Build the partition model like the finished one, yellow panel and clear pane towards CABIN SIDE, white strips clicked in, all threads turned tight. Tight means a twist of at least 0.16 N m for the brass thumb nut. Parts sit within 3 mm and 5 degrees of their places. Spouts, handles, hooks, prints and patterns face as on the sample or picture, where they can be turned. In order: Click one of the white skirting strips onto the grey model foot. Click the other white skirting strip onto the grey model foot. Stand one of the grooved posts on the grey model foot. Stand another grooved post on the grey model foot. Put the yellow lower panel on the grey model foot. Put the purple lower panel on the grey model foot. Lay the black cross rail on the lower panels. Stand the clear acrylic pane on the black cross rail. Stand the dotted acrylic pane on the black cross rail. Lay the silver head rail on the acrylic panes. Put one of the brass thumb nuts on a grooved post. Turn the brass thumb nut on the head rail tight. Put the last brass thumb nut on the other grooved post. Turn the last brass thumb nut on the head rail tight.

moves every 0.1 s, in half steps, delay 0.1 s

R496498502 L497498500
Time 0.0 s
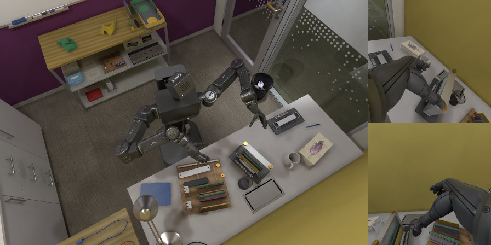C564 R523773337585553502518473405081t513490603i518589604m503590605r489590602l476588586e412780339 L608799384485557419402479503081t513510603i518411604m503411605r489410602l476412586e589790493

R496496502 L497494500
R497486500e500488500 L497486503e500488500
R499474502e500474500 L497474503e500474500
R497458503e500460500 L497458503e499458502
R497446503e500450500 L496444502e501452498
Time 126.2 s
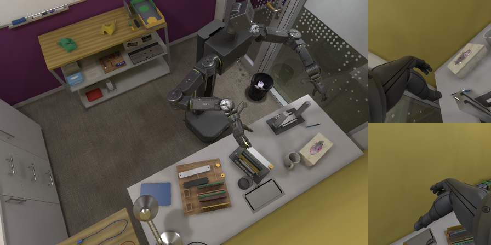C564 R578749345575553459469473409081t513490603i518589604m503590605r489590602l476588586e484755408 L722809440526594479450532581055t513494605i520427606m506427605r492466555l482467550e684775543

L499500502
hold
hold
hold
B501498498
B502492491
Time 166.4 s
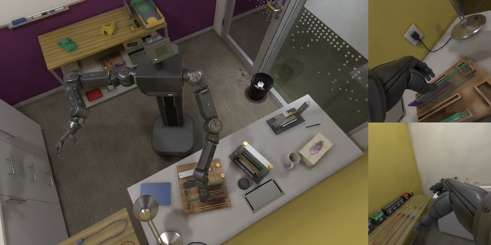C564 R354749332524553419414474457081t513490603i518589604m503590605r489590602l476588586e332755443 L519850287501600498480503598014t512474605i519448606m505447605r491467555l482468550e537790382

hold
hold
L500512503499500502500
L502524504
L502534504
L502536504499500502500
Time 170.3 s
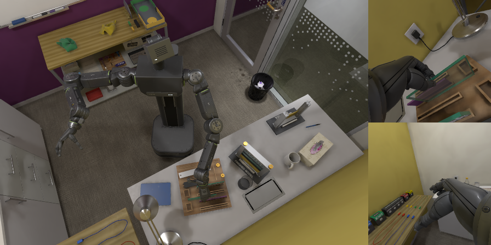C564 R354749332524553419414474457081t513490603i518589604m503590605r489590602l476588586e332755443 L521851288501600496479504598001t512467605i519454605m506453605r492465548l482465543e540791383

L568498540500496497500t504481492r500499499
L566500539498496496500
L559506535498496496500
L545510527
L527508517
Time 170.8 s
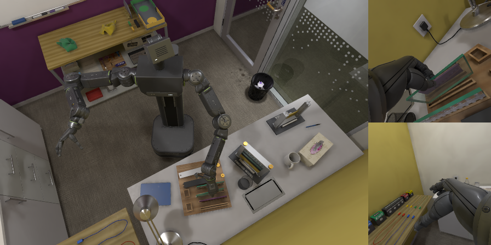C564 R355749332524553419414473457081t513490603i518589604m503590605r489590602l476588586e332755443 L534850295504600495476506597001t513467605i519454605m506454605r492464547l481465543e552791390

hold
hold
hold
Ll501501501
hold
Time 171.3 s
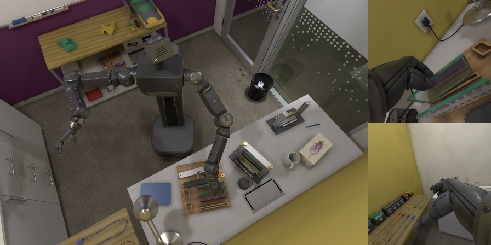C564 R355749332524553419414473457081t513490603i518589604m503590605r489590602l476588586e332755443 L538852297505600495476506597001t513467605i519454605m506454605r492464547l481465543e555792392

hold
Ll501501501
hold
Ll501501501
hold
hold
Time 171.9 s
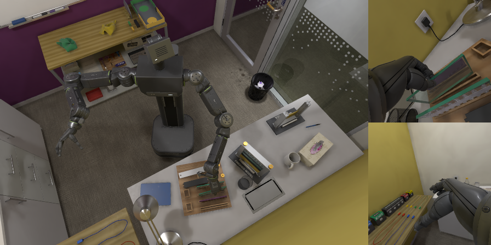C564 R355749332524553419414473457081t513490603i518589604m503590605r489590602l476588586e332755443 L538852297505600495476506597001t513467605i519454605m506454605r492464547l483467544e555792392

hold
L500500503501506498500
L500502503501510498500
L500504503501512498500
L500504503500510500500
L500504503500508500500
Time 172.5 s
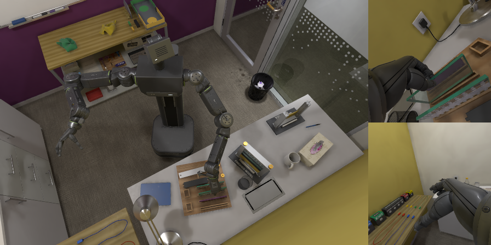C564 R355749332524553419414473457081t513490603i518589604m503590605r489590602l476588586e332755443 L538852297505600496481505598001t513467605i519454605m506454605r492464547l483467544e555791392

hold
hold
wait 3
L500498503
L500502503
L497504503
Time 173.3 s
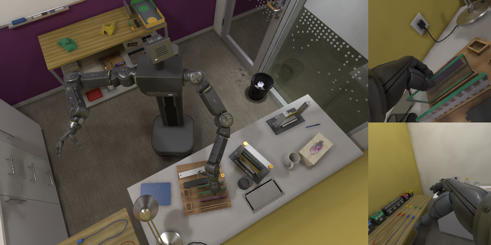C564 R355749332524553419414473457081t513490603i518589604m503590605r489590602l476588586e332755443 L538853297505600496483505598001t513467605i519454605m506454605r492464547l483467544e555792392

L496506502
L496506502500500503500
L500506503
L503508503499500504500
L505510504
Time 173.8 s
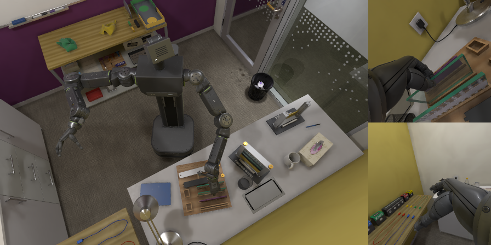C564 R354749332524553419414473457081t513490603i518589604m503590605r489590602l476588586e332755443 L537855297504600496483505598001t513467605i519454605m506454605r492464547l483467544e554792392

L505512504
L503512503499500502500
L503510503
L500510503
L500508503
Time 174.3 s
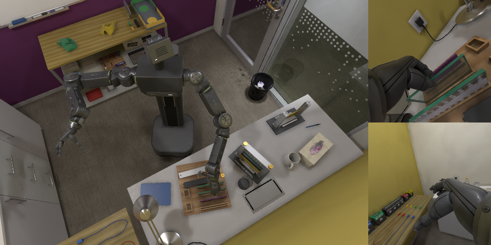C564 R355749332524553419414473457081t513490603i518589604m503590605r489590602l476588586e332755443 L538858298503600495483505598001t513467605i519454605m506454605r492464547l483467544e554793392

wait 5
L500500503
hold
hold
Lt502490497i499505498m499504498l500501501
L500500500t501500500i500500501m500501500l500500501
Lt500501500i500499500m500499500l500499500
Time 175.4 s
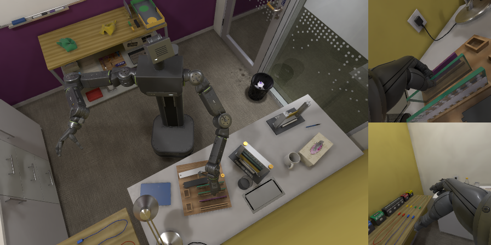C564 R354749332524553419414473457081t513490603i518589604m503590605r489590602l476588586e332755443 L538859298502600495483505598001t513467605i519454605m506453605r492464547l483467544e553794392

Lt500501500i500499500m500498500l500499499
L500500503t500501499i500498499m500498499
Lt500502500i500497500m500497500
Lt500506500i500495500m500495500r500501503l500500501
Lt500505500i501497500m500497500l500500503
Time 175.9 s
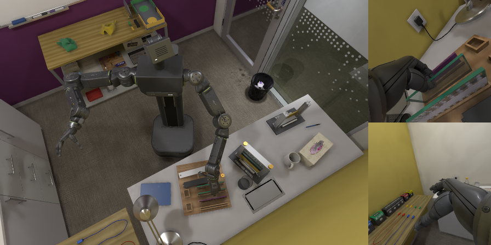C564 R354749332524553419414473457081t513490603i518589604m503590605r489590602l476588586e332755443 L537859297502600495483505598007t513470605i519451605m506451605r492464547l482466544e553794392

Lt500503500m499498500r500502506
Lr500500504l500501504
L502496501r500500502l500501503
L502492501r500500502
L500482503
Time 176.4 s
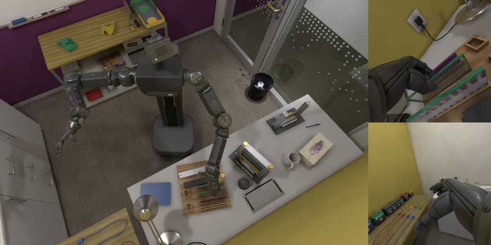C564 R354749332524553419414473457081t513490603i518589604m503590605r489590602l476588586e332755443 L538859298503600495483505598015t513474605i520448605m505447605r492465553l482467549e553794392

L500468503l501500501
L500456503r500500502
L502448501e517474498
L500454503
hold
